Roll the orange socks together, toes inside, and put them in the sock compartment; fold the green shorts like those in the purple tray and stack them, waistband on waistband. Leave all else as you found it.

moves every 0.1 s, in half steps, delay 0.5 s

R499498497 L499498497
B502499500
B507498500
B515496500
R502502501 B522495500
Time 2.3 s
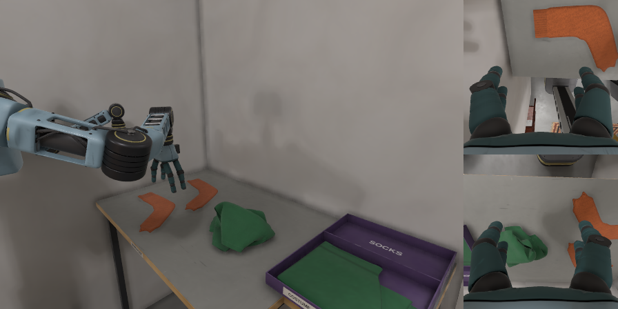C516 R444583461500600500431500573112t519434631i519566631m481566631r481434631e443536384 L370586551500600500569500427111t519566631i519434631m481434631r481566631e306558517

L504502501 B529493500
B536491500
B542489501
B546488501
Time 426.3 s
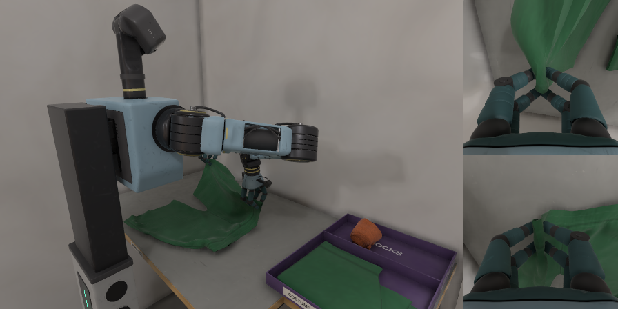C516 R519618486507600507424510436002t519489629i519507628m481508628r481491629e542541414 L468601576507599508431511428001t518511629i519493630m481495629r481506629e398571542

R475492475503496497500 L473476476503502497500e457464515
R477494476503496497500 L473476476e458464513
R477494478503496497500 L475478477501502496500e464470509
R483496483501498496500 L483484483501502498500
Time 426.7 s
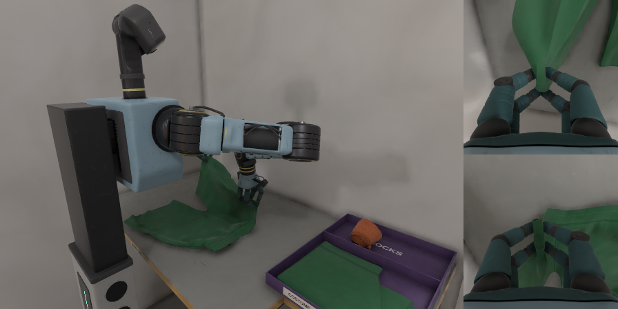C516 R515615483509599509426513434002t519489629i519507628m481508628r481491629e542540412 L464596573509599510430514430001t518511629i519493630m481495629r481506629e390567545

hold
hold
L499498497
hold
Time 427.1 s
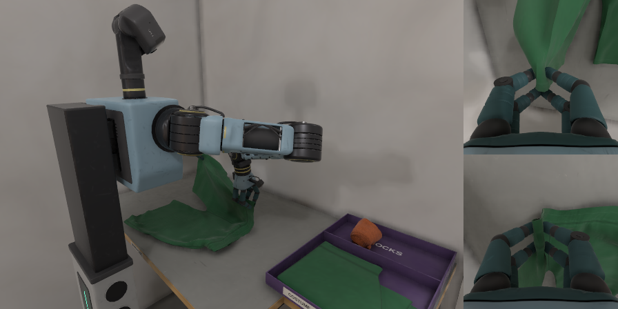C516 R512614479511599511428516433002t519489629i519507628m481508628r481491629e543539409 L460592569511599512429516431001t518511629i519493630m481495629r481506629e383562547

hold
hold
hold
hold
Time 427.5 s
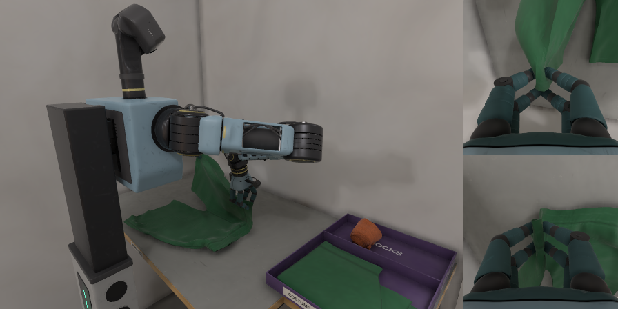C516 R510614477513598512428517432002t519489629i519507628m481508628r481491629e543539409 L458590567512598512429517432001t518511629i519493630m481495629r481506629e380559548

R501500496 L499498497
hold
hold
R499500497
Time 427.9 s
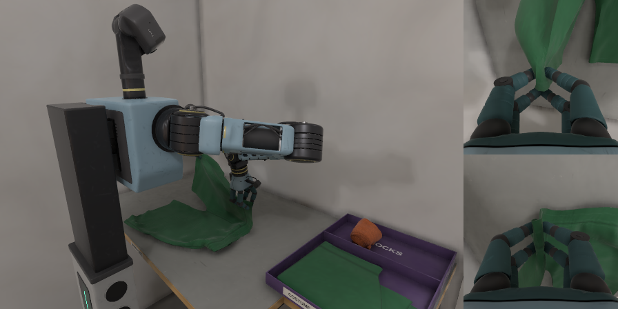C516 R510614477513599512428517432002t519489629i519507628m481508628r481491629e543539409 L458590567512599512429517432001t518511629i519493630m481495629r481506629e380559548

hold
hold
hold
R500498500 B499500500
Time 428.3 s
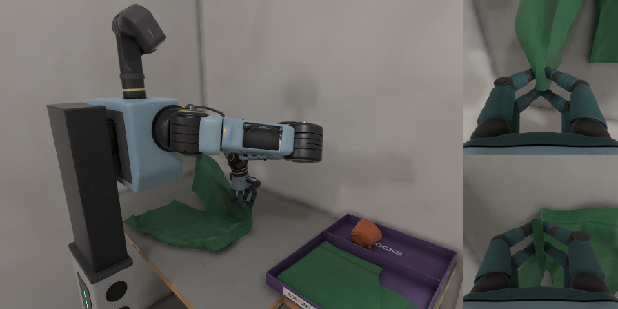C516 R510614477513599512428517432002t519489629i519507628m481508628r481491629e543539408 L458590567512599512429517432001t518511629i519493630m481495629r481506629e380559548

R504498501 B498500500
R506498502 B496500500
R507498505 L497496497 B495500500
R510498508 B493500500
R513500512 B492500500
R514500512 B491500500
R516500513 B490500500
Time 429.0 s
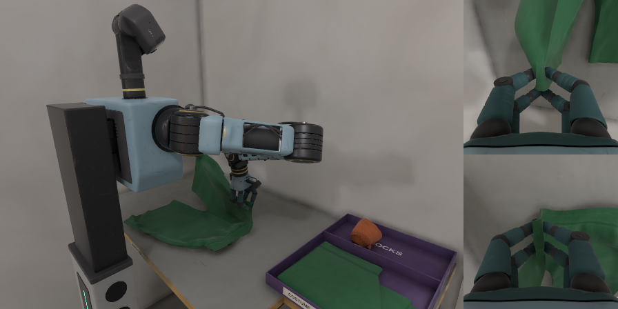C516 R510614477512599512428517432002t519489629i519507628m481508628r481491629e542539408 L458590567512599512429517432001t518511629i519493630m481495629r481506629e379559548

R517498516 B489500500
R521498517 B488500500
R522498520 B488500500
R524498520e500494511 B487500500
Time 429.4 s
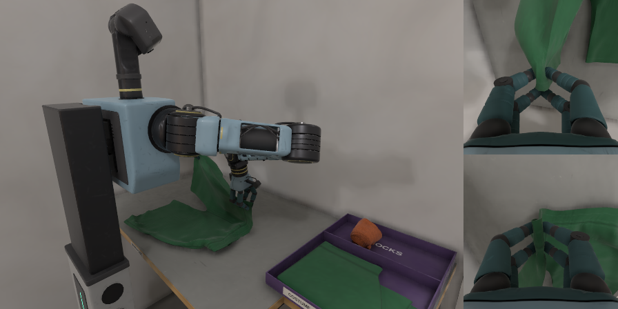C516 R510614477512599512428517432002t519489629i519507628m481508628r481491629e541539407 L456590565512599512429517432001t518511629i519493630m481495629r481506629e377559546

R525498523e499494513 B485500500
R527498524e499496513 B484500500
R529498524e499498514 B484500500
R528498526e499500514 B484500500
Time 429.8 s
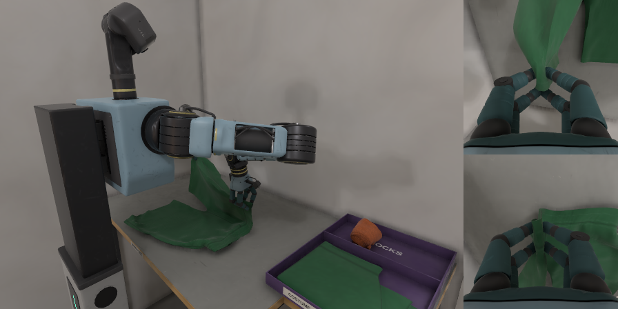C516 R509614477512599511428517432002t519489629i519507628m481508628r481491629e537539405 L453590562512599512429517432001t518511629i519493630m481495629r481506629e374559543

R532500528e498500516 B483500500
R531500530e497500518 B483500500
R532498528e496500520 B483500500
R532498528e496498520 B482500500
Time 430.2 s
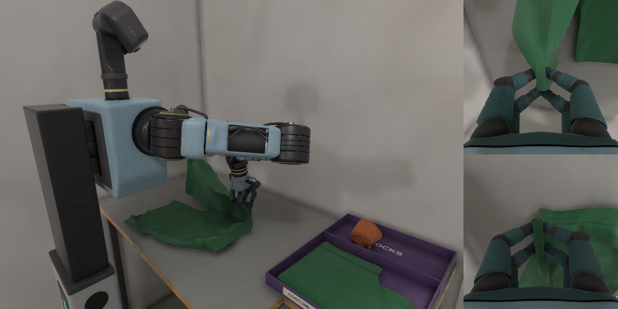C516 R509614476512599511428517432002t519489629i519507628m481508628r481491629e533538403 L448590558512599512429517432001t518511629i519493630m481495629r481506629e370559539

R532498528 B482500500
R530498527 B482500500
R532498528 B483500500
R532500528 B483500500
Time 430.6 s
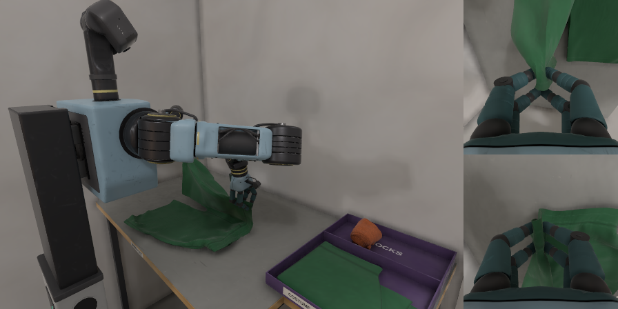C516 R509614476512599511428517432002t519489629i519507628m481508628r481491629e527538401 L443590553512599512429517432001t518511629i519493630m481495629r481506629e365559534

R532500528 B483500500
R530498527 B483500500
R528498526 B484500500
R527498524 B485500500
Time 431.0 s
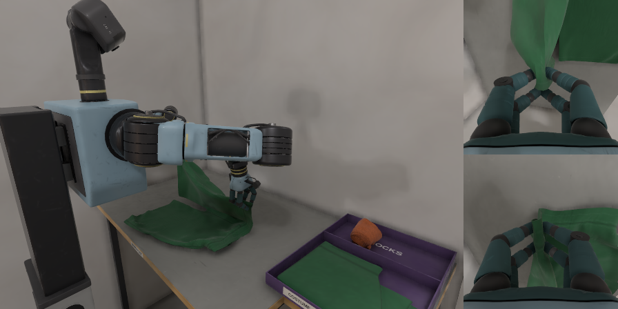C516 R509614476512599511428517432002t519489629i519507628m481508628r481491629e521538399 L438589548512599512429517432001t518511629i519493630m481495629r481506629e359559529

R527498524 B485500500
R527498524 B486500500
R524498520 B487500500
R522498520 B488500500
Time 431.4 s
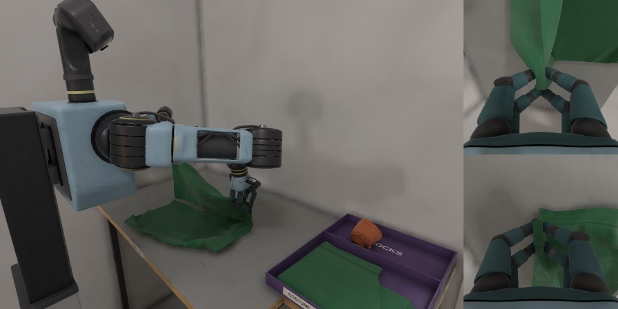C516 R509614476512599511428517432002t519489629i519507628m481508628r481491629e515539397 L433590543512599512429517432001t518511629i519493630m481495629r481506629e354559524

R521498517 B489500500
R519498516 B490500500
R516498513 B491500500
R514500512 B492500500
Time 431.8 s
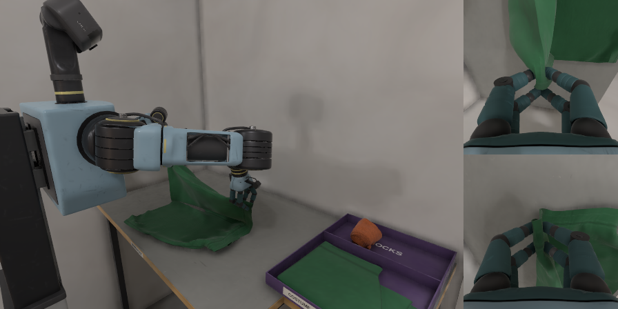C516 R509614477512599511428517432002t519489629i519507628m481508628r481491629e509539396 L428590538512599512429517432001t518511629i519493630m481495629r481506629e350559519

R512500509 B493500500
R510500508 B494500500
R509498506 B496500500
R506498502 B497500500
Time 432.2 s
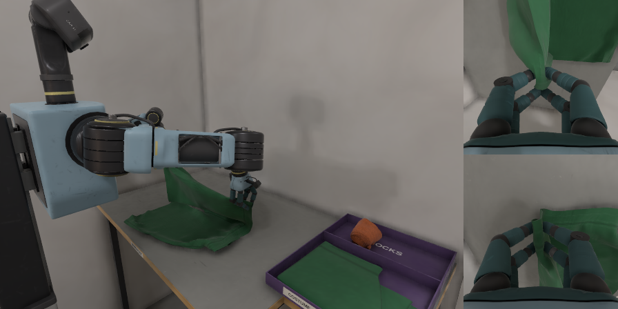C516 R510614477512599512428517432002t519489629i519507628m481508628r481491629e505540396 L425589535512599512429517432001t518511629i519493630m481495629r481506629e346559516

hold
hold
hold
L499498497
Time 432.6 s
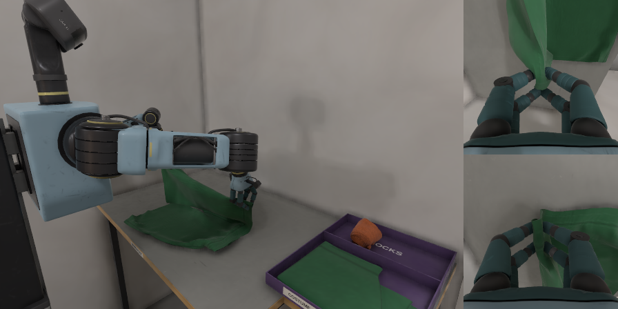C516 R510614477512599512428517432002t519489629i519507628m481508628r481491629e502540396 L423590533512599512429517432001t519511629i519493630m481495629r481506629e344559514

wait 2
L516498513
L531498530
L544498541
L546498542
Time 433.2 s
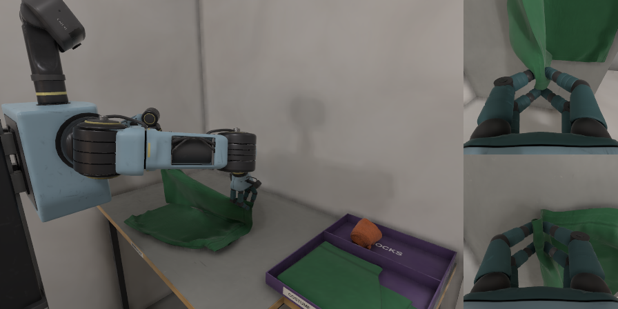C516 R510614477512599512428517432002t519489629i519507628m481508628r481491629e501540396 L422590533512599512429517432001t519511629i519493630m481495629r481506629e344559514

L541498538
L533498535
L529498531
L524498527
L521498523
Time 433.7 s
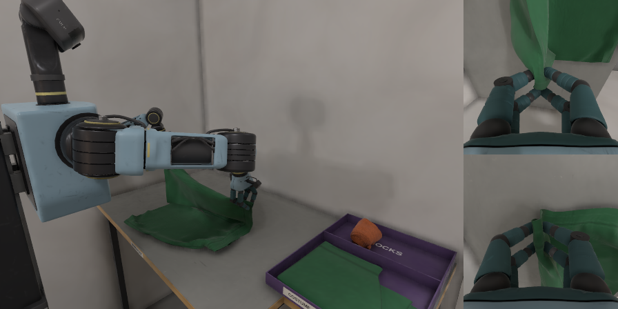C516 R510614477513599512428517432002t519489629i519507628m481508628r481491629e501540396 L426590536512599512429517432001t518511629i519493630m481495629r481506629e348560514

L516498519
L509500514
R498498495 L505502509501502498500
R497498492503500499500 L495512502503502497500
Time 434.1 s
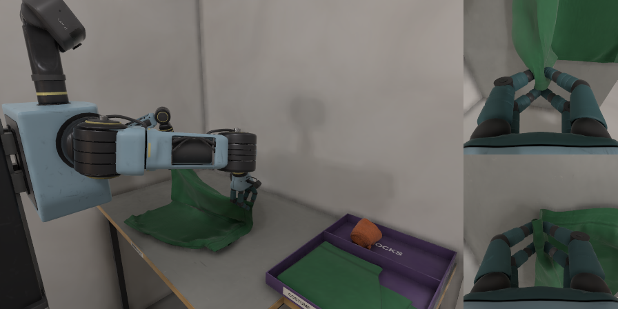C516 R510614477513599512428517432002t519489629i519507628m481508628r481491629e501540396 L432590543512599512429516432001t518511629i519493630m481495629r481506629e356559515

R494498489503500497500 L485522494504500495500
R490498487 L475526486507500494500
R489498485504500495500 L470526477505500493500
R487500484504500495500 L466520471505500493500
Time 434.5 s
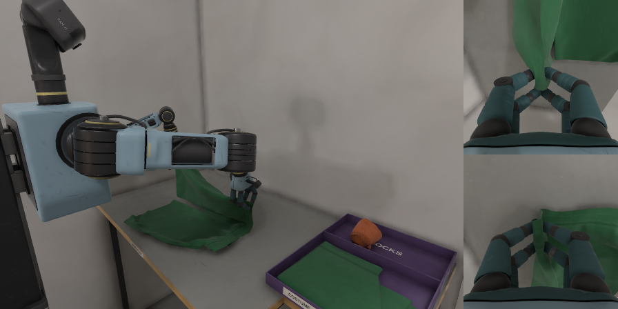C516 R510614477513599512428517432002t519489629i519507628m481508628r481491629e501540396 L435590547512599512429517432001t518511629i519493630m481495629r481506629e360559515

R485502483504500495500 L462516465504500495500
R484502481504500495500 L459512462504500495500
R480502479504500495500 L456510459504500495500
R480502479504500495500 L455510456504500495500
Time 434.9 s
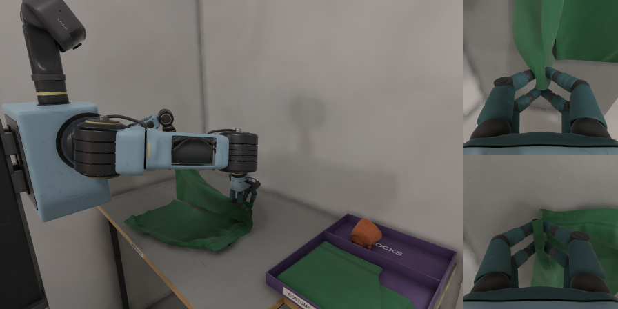C516 R509614476514598513429519433002t519489629i519507628m481508628r481491629e502540394 L434593547514598514429519433001t518511629i519493630m481495629r481506629e356560515

R480504479504500495500 L453512455504500495500
R480506479506500496500 L454514458504500495500
R481508477506500496500 L456518459504502495500
R481508477507500494500 L458520460504502495500
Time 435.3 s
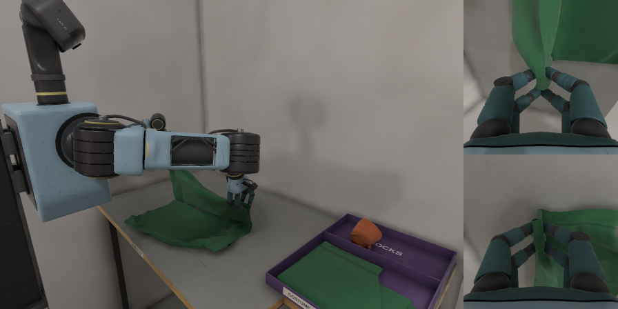C516 R507614474516598515429522433002t519489629i519507628m481508628r481491629e503540392 L428596542517597517429524433001t518511629i519493630m481495629r481506629e347561513

R481508477505498493500 L458522460504504495500
R481510477505500493500 L460524460504502495500
R480512479505500493500 L460526460504502495500
R481512477507500494500 L461528463504502495500
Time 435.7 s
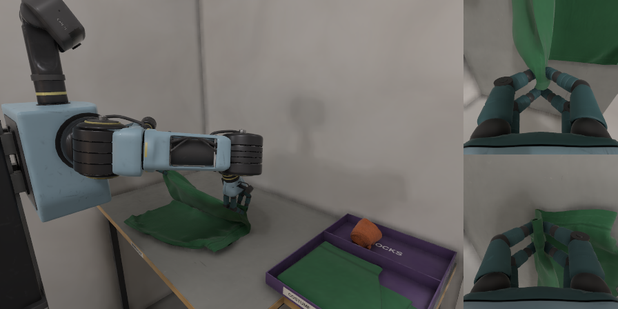C516 R504615471519597518430526434002t519489629i519507628m481508628r481491629e504540388 L421598535520596519430528434001t518511629i519493630m481495629r481506629e336560511

R480512479507500494500 L461528463504504495500
R482514480507500494500 L462528465504504495500
R482514480507500494500 L464528466504504495500
R484516481507500494500 L467530470505502493500
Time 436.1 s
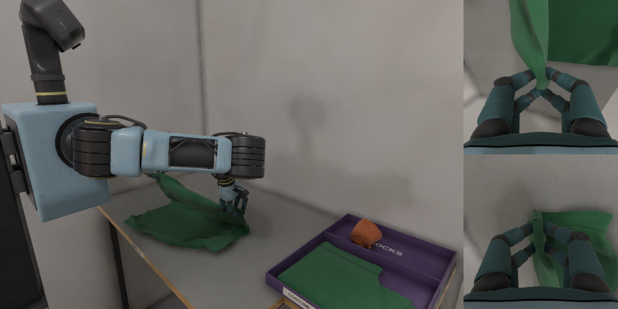C516 R501616468522595521431531434002t519489629i519507628m481508628r481491629e505540385 L415602529523595522430532436001t519511629i519493630m481495629r481506629e326555509

R484516481505500493500t500511496 L469532470505502493500
R484516481505500493500m500484493 L469532470505502493500
R485516483505500493500 L468532472504504495500
R485518483506500496500i500485492m500484492r500518491 L470532473504504495500
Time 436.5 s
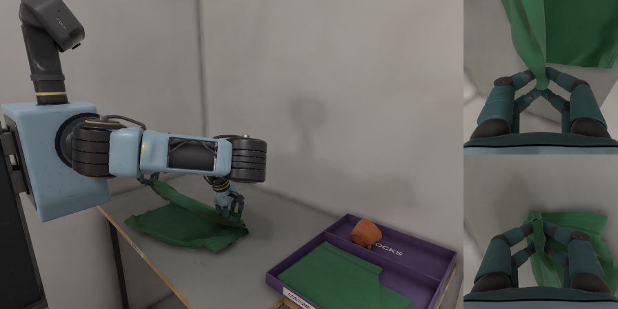C516 R498619465526594524432535436002t519489629i519507628m481508628r481491629e505541382 L409607523527593524430536438001t519511629i519493630m481495629r481506629e318547507

R487518484506500496500t500511495i500484492 L471534476504502495500
R489518485506500496500m500484492e500506496 L475534477506502496500
R489518485504500495500 L476534480506502496500
R490518487504500495500 L477532482506502496500
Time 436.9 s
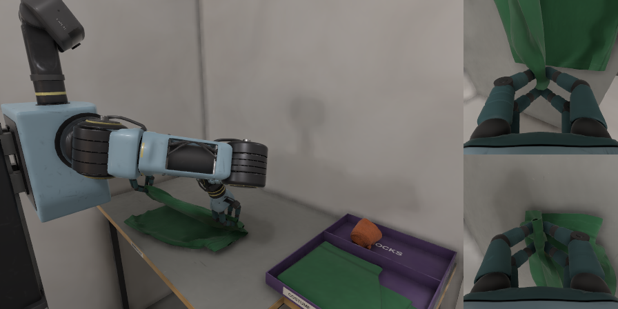C516 R495621462529592527434540437002t519489629i519507628m481508628r481490629e505543380 L404612518530592526431540440001t519511629i519493630m481495629r481506629e315537507

R490518487504500495500 L477532482504502495500
R492518488505500493500 L479532483504502495500
R493520486505502493500 L480532486505502493500
R494520489505502493500 L482534486507502494500
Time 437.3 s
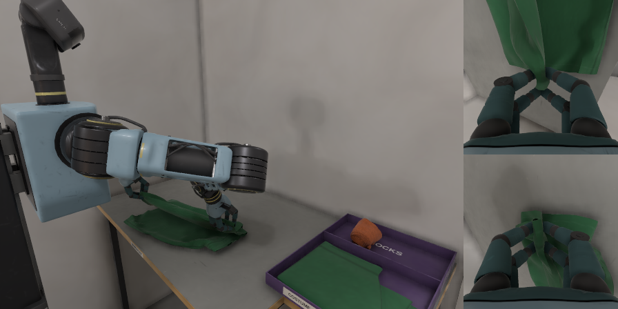C516 R493624460531590530435543438002t519489629i519507628m481508629r481490629e505545379 L400618514534590528431543442001t519511629i519493630m481495629r481506629e314532507

R494520489507500494500 L483534489507502494500
R494520489507500494500 L483534489507502494500
R496520490507500494500 L485532490507502494500
R497516490 L488524491
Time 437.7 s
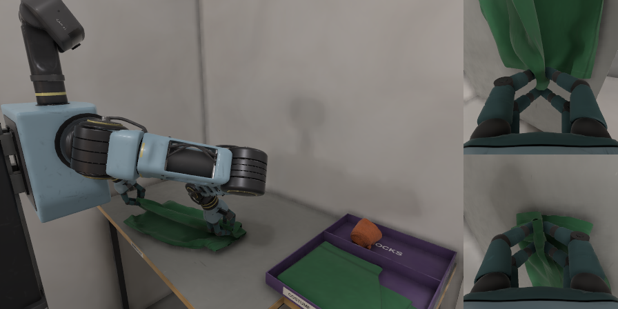C516 R491627458533588532436547439002t519489629i519507628m481508629r481490629e505547378 L397623511536588529432547444001t519511629i519493630m481495629r481506629e314533506

hold
L496504500
hold
hold
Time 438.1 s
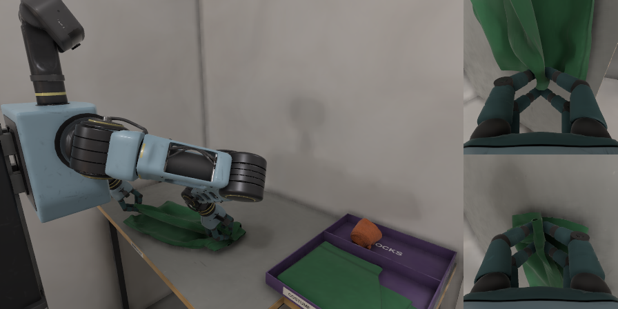C516 R490631457536586535438551441002t519489629i519507628m481508629r481490629e504549378 L395628509540586532433551446001t519511629i519493630m481495629r481506629e313535506

L500500506
R503500497499502497500 L504502510
L509504514
R506500496 L511504515
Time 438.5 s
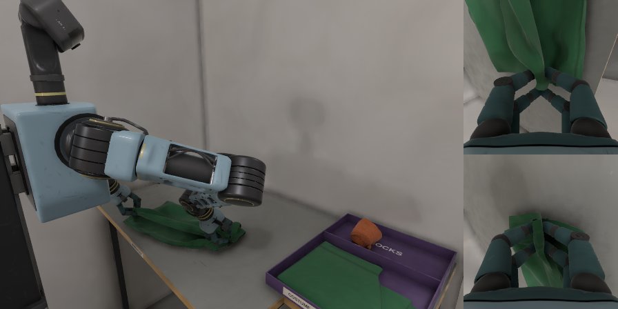C516 R489633456538585537439553441002t519489629i519507628m481508629r481490629e504551377 L394631507542585533434553447001t519511629i519493630m481495629r481506629e313538505

L511502515
R504500495500502500500 L510502513
L507502509501498503500
hold
hold
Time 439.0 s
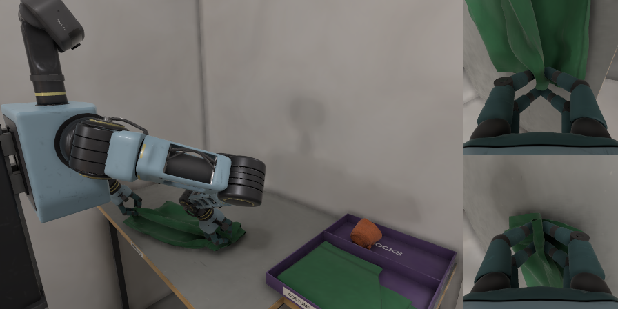C516 R490633456538585537439553441002t519489629i519507628m481508629r481490629e504551378 L395632508542585533434553447001t519511629i519493630m481495629r481506629e312539504

L499498502502500501500
hold
hold
Rt500518490i500475484m500474484r500528483
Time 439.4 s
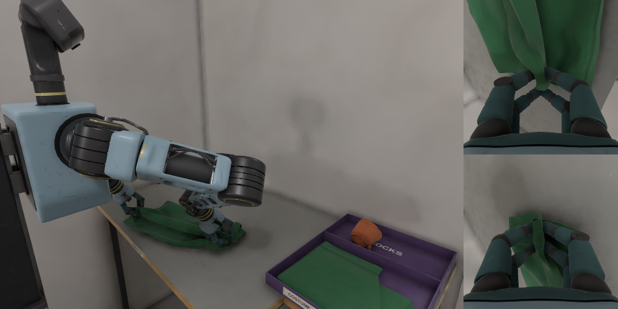C516 R490633456539585536439553442002t519489629i519507628m481508629r481490629e504551377 L397632510542585533434553447001t519511629i519493630m481495629r481506629e313541504

Rt500521489i500471481m500471481r500531480
Rt500518491i500476485m500475485r500527484
Rt500516492i500478487m500477487r500525486
Rt500512495i500484492m500483492r500518491
R503498497497500501500t500501499i500499499m500498499r500504498
Rt500494501i500509502m500508502r500493501
Rt500491502i500513503m500512503r500489502
Rt500489502i500515503m500513502r500486502 L499500502
R498498499499500502500i500510501r500491501
Rt500495500i500506500m500506500r500494500
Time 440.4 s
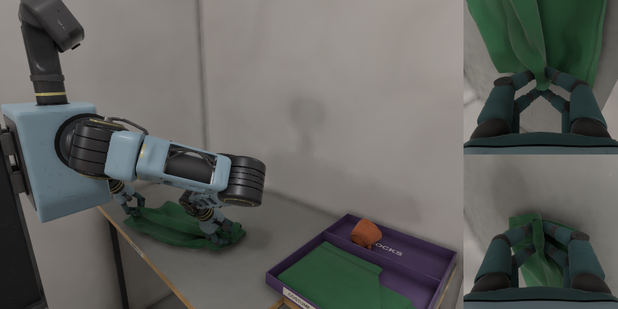C516 R490633455539585536438553442001t519489629i519507628m481508629r481491630e504551377 L397632511541585533433553447001t519511629i519493630m481495629r481506629e313542504

Rt500496500i500505500m500505500r500495500
R499500497499500502500t500496500i500504500m500504500r500495500
Rt500495500i500505500m500505500r500495500
R498498495t500495500i500505500m500505500r500495500
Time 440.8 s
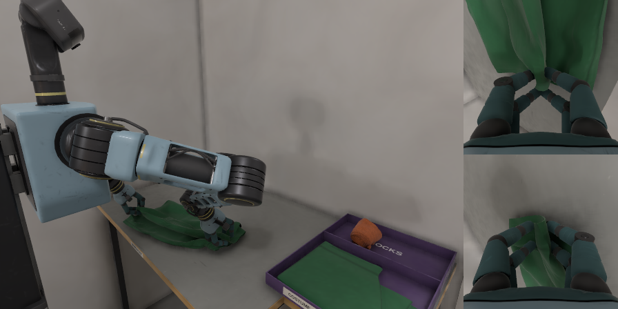C516 R490633455538585535438552441021t519481631i519518631m481518631r481482631e504551377 L397632511541585533433553447001t518511629i519493630m481495629r481506629e313542504

R497496497499500502500t500495500i500505500m500505500r500495500
R497492497495500507500i500504500m500504500
R497486497488500513500t500497500i500504500m500504500r500496500
R497478497484500517500
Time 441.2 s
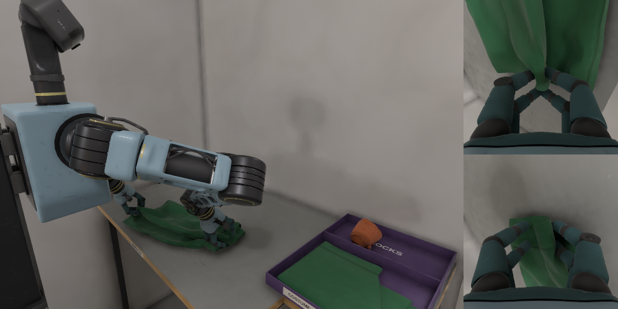C516 R490633455538586535438551441034t519475631i519525631m481525631r481475631e504551377 L397633511541585533433553447001t518511629i519493630m481495629r481506629e313542504

R496470494482500519500t500497500i500503500m500504500r500497500
R495464496484500517500
R494460493485500516500t500497500i500503500m500503500r500497500e507468505
R496458494485500516500r500498500
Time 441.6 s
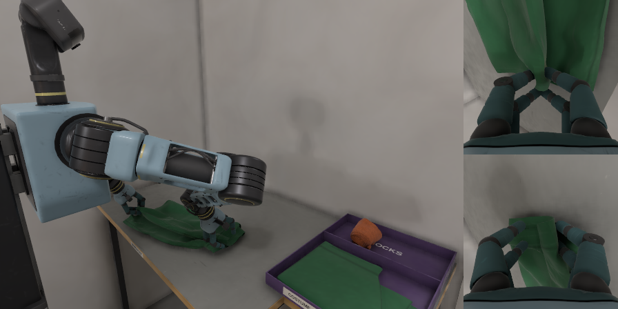C516 R490632455536587534437550440045t519469631i519530631m481530631r481469631e504550377 L397632511541585533433553447001t518511629i519493630m481495629r481506629e313542504

R496460494486500514500
R497472497491500512500
R497486497495500507500
hold
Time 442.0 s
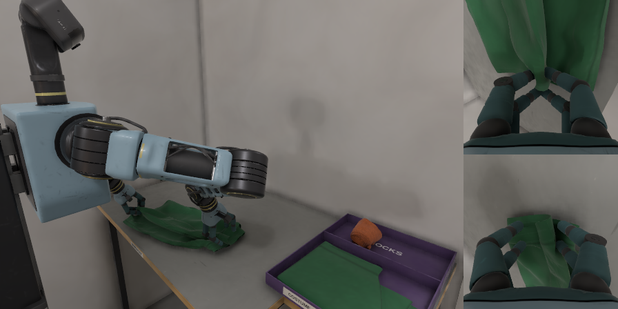C516 R489628454528593526433538436051t519466631i519534631m481534631r481466631e505547377 L397633511541585533433553447001t518511629i519493630m481495629r481506629e313542504

R499498497
hold
hold
Rt500504501i500499501m500499501r500501501
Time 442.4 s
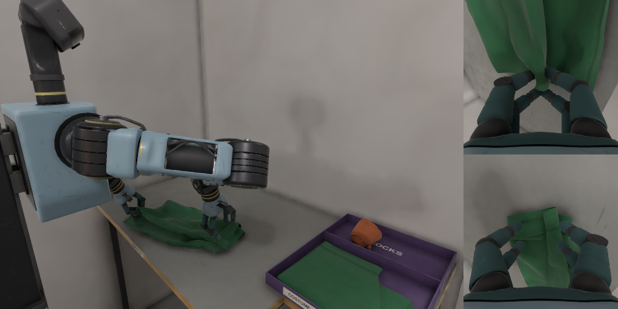C516 R488622454520596519430528434055t519464631i519535631m481535631r481465631e506542378 L397633511541585533433553447001t518511629i519493630m481495629r481506629e313542504

Rt500518504i500494504m500494504r500506504
Rt500538502i500485508m500485507r500515508
Rt500553493i500479507m500479507r500520507
Rt500552483i500480504m500480504r500520504
hold
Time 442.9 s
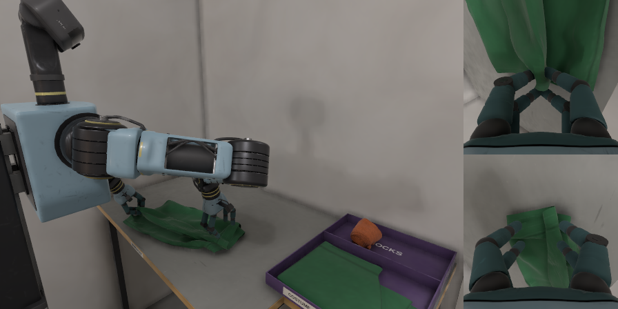C516 R488622454519597518430526434055t519464631i519536631m481535631r481465631e506542378 L397633511541585533433553447001t518511629i519493630m481495629r481506629e313542504

Rt500520488m500493500
Rt499509493i500490500
Rt496503497i500482494m500498496r500502496
Rt489493500i500483483m500499484r500500484
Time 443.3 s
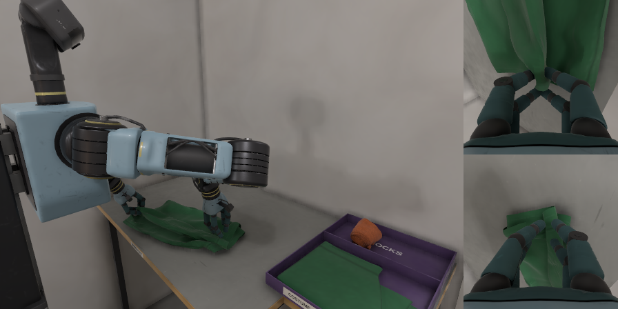C516 R488622454519597518430526434000t519509632i519522639m481521639r481479639e506542378 L397632511541585533433553447001t518511629i519493630m481495629r481506629e313542504

Rt485485501i500483470m500498471r500501472
Rt487488500i500491471m500503471r500497471
Rt493490500m500505479r500496479
Rt497494501i500501490
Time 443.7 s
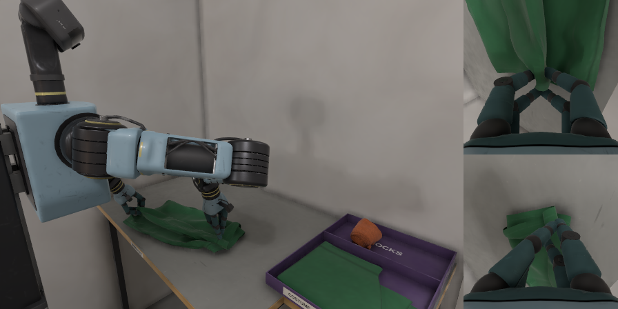C516 R488622454519597518430526434000t518518630i519529641m481511639r481489639e506542378 L397632511541585533433553447001t518511629i519493630m481495629r481506629e313542504

Rt499497500i500502496r500498495
Rt499498501i500500497m500501498
R499500504499500502500t499501500i500499497r500499499
R497500512496500505500i500499497
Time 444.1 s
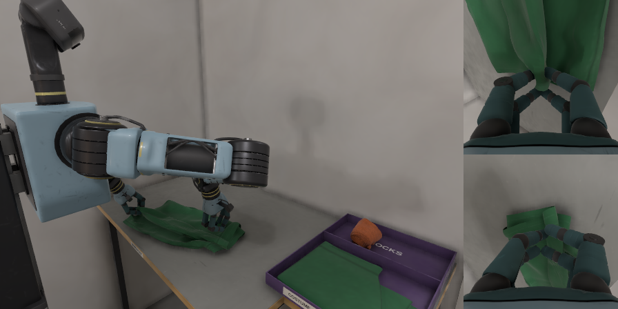C516 R488622454519597518430526434000t503504631i519513615m481509613r481491613e506542378 L397632511541585533433553447001t518511629i519493630m481495629r481506629e313542504

R497502523494500509500t499500500
R495502528494500510500t499500501i500499498
R494504530494500510500
R493504529493500512500
R495506528491500512500
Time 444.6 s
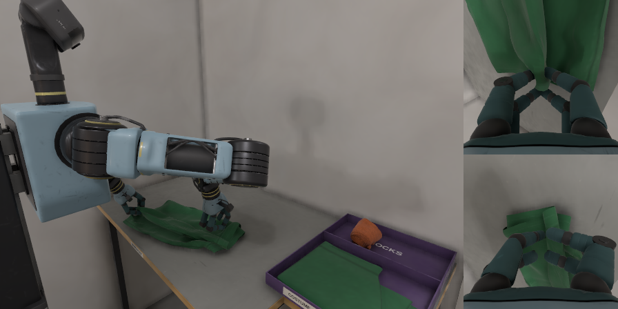C516 R488622454519597518430526434000t502500632i519514608m481513606r481488605e506542378 L397632511541585533433553447001t518511629i519493630m481495629r481506629e313542504

R493508527490500513500
R493510527490500513500
R493512529492500514500
R493514527492500514500
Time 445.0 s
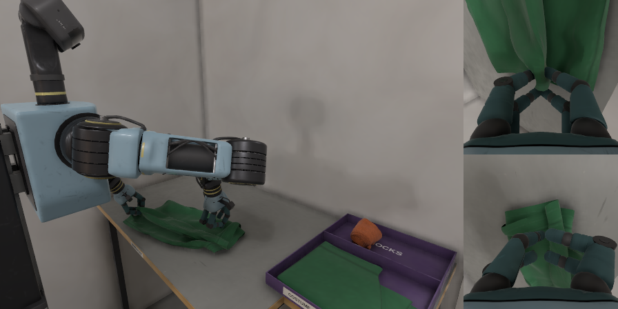C516 R487622458514598514429520433000t501500633i519513606m481513605r481487605e505542383 L397633511541585533433553447001t518511629i519493630m481495629r481506629e313542504

R492516525491500516500
R490518524490500515500
R491520522489500517500
R490522520489500517500
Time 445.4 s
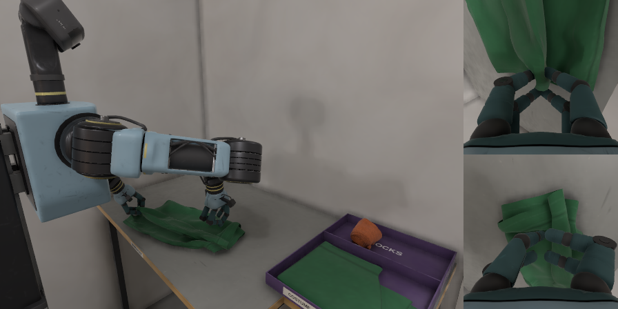C516 R486624463507599508428511432000t501500633i519513605m481513605r481487605e503544389 L397632511541585533433553447001t518511629i519493630m481495629r481506629e313542504

R490524515490500520500
R488530513489500522500
R490536509489500523500
R491536507491502522500
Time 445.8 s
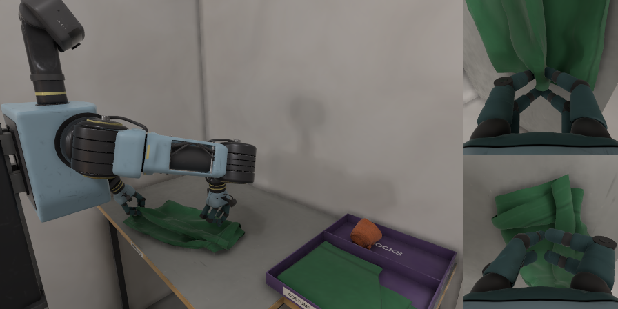C516 R485627467498600503427500432000t501500633i519513605m481513605r481487605e500546395 L397632511541585533433553447001t518511629i519493630m481495629r481506629e313542504

R492530503493502519500
R487522495494502515500
R482514486
R476508480
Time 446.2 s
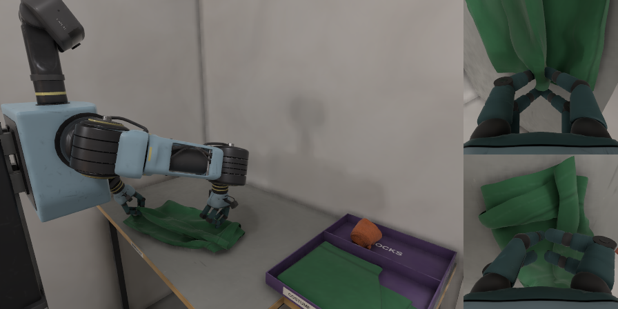C516 R483631470487599496428488432000t501500633i519513605m481513605r481487605e496550401 L397633511541585533433553447001t518511629i519493630m481495629r481506629e313542504

R475504475 L499498497
R475500477
R477500478
R478498480
